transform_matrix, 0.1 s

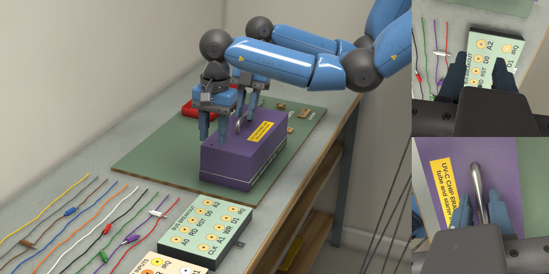R 536 -117 156, 17 30 -94, 87 -50 0, 24. L 641 86 193, 0 0 -100, -87 50 0, 36. Base. Camera 788 1435 873, -9 -89 -45, -100 8 2
right matrix: 0.467 0.868 0.170 0.536 0.816 -0.497 0.296 -0.117 0.341 0.000 -0.940 0.156; gripper: 0.024
left matrix: -0.497 -0.868 0.001 0.641 -0.868 0.497 -0.001 0.086 0.000 -0.002 -1.000 0.193; gripper: 0.036
base: 0.000 0.000 0.000

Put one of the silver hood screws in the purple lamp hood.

right matrix: 0.469 0.868 0.163 0.526 0.822 -0.497 0.278 -0.132 0.323 0.003 -0.946 0.182
left matrix: -0.497 -0.868 0.002 0.640 -0.868 0.497 -0.001 0.086 0.000 -0.002 -1.000 0.193
